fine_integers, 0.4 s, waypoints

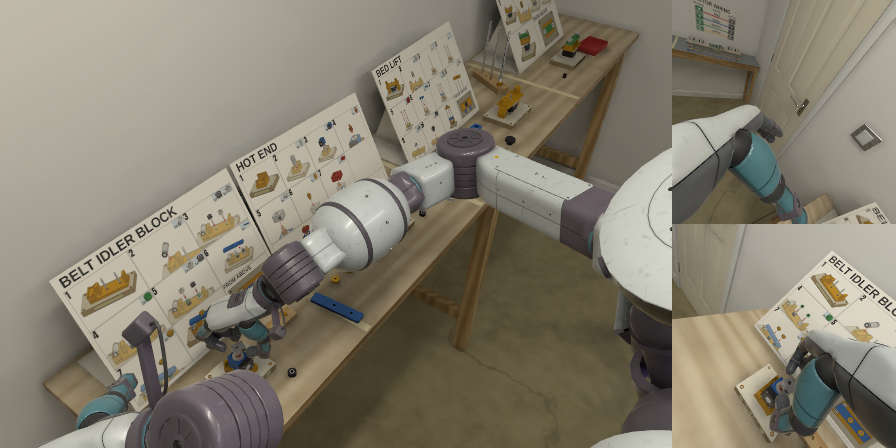R 758 -36 72, 0 -2 -100, 98 21 0, 22, tips 24 29 133, 25 88 135, 9 55 93. L 697 342 425, 66 -44 -61, -42 -89 19, 119, tips 21 14 152, 30 -130 154, 6 -130 154. Base. Camera 294 543 1017, 31 -69 -65, -91 -41 0
75791,-3592,7241,19595,24369,-272,2220,2441,2859,13328,2508,8782,13512,876,5455,9284,69697,34236,42520,25018,-4382,11370,11900,2137,1350,15194,2994,-12957,15361,580,-13008,15449,0,0,0

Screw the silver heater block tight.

75991,-3435,7215,11215,29382,-128,2204,2460,2822,13324,2484,8812,13481,877,5461,9247,69742,34321,42442,25031,-4369,11359,11900,2133,1348,15194,2995,-12955,15362,580,-13006,15449,4,-4,0
